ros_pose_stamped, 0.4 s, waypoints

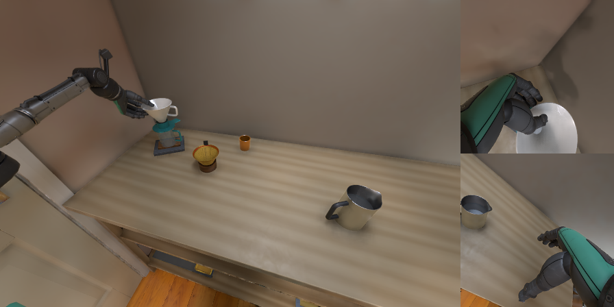R 364 -432 232, 0 0 -100, 100 0 0, 96, tips 15 -12 123, 21 106 124, 4 106 125, -13 107 122, -28 104 102. L 681 530 198, 63 -52 -58, -24 -84 50, 25, tips 15 -26 125, 21 -66 125, 4 -66 125, -12 -65 121, -27 -68 110. Base. Head 15 33. Camera 144 24 479, 73 23 -64, 26 -96 -4
right_pose: {position: {x: 0.3643, y: -0.4321, z: 0.2317}, orientation: {x: -0.707, y: -0.707, z: 0.000, w: 0.000}}
right_gripper: {position: 0.0960}
right_thumb: {thumb_x: 0.0150, thumb_y: -0.0120, thumb_z: 0.1231}
right_index: {index_x: 0.0211, index_y: 0.1056, index_z: 0.1242}
right_middle: {middle_x: 0.0039, middle_y: 0.1063, middle_z: 0.1253}
right_ring: {ring_x: -0.0125, ring_y: 0.1067, ring_z: 0.1216}
right_little: {little_x: -0.0281, little_y: 0.1043, little_z: 0.1022}
left_pose: {position: {x: 0.6813, y: 0.5301, z: 0.1984}, orientation: {x: 0.889, y: -0.018, z: 0.358, w: 0.286}}
left_gripper: {position: 0.0249}
left_thumb: {thumb_x: 0.0151, thumb_y: -0.0262, thumb_z: 0.1245}
left_index: {index_x: 0.0211, index_y: -0.0664, index_z: 0.1255}
left_middle: {middle_x: 0.0041, middle_y: -0.0659, middle_z: 0.1254}
left_ring: {ring_x: -0.0123, ring_y: -0.0655, ring_z: 0.1214}
left_little: {little_x: -0.0273, little_y: -0.0681, little_z: 0.1096}
base: {forward: 0.0000, left: 0.0000, turn_left: 0.000}
head: {pan: 0.270, tilt: 0.568}

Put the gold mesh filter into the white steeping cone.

right_pose: {position: {x: 0.3643, y: -0.4324, z: 0.2316}, orientation: {x: -0.707, y: -0.707, z: 0.000, w: 0.000}}
left_pose: {position: {x: 0.6748, y: 0.5355, z: 0.2052}, orientation: {x: 0.889, y: -0.018, z: 0.358, w: 0.286}}
left_gripper: {position: 0.0250}
left_thumb: {thumb_x: 0.0151, thumb_y: -0.0267, thumb_z: 0.1247}
left_index: {index_x: 0.0209, index_y: -0.0663, index_z: 0.1249}
left_middle: {middle_x: 0.0042, middle_y: -0.0661, middle_z: 0.1256}
left_ring: {ring_x: -0.0122, ring_y: -0.0667, ring_z: 0.1214}
left_little: {little_x: -0.0273, little_y: -0.0686, little_z: 0.1096}
base: {forward: 0.0000, left: -0.0003, turn_left: 0.000}
